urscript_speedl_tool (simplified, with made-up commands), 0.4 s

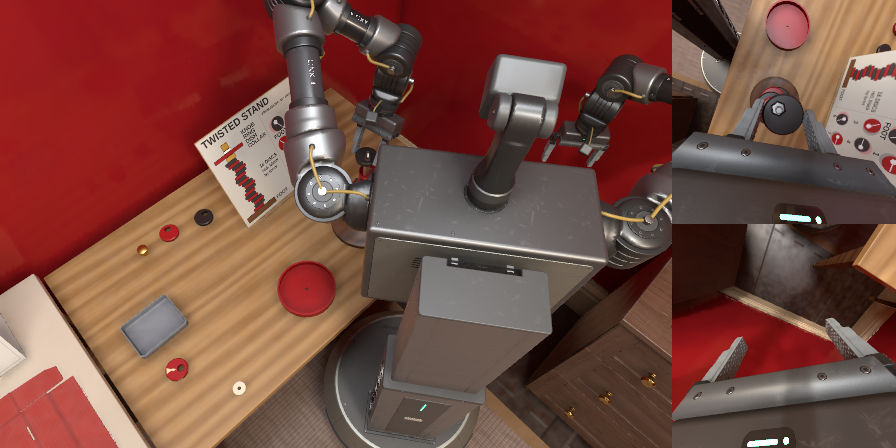R 629 1023 815, 0 100 0, -99 0 16, 110. L 69 910 743, -25 91 -32, -79 0 61, 55. Base. Camera 1210, -1 86 51, 100 1 0

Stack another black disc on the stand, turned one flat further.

right: speedl(in_tool([0.000, 0.000, 0.000, 0.00, 0.00, 0.00]), a=5)
right: rq_move(0)
left: speedl(in_tool([-0.033, 0.000, 0.071, 0.00, 0.21, 0.00]), a=5)
left: rq_move(131)
set_base([0.000, 0.000, 0.000])
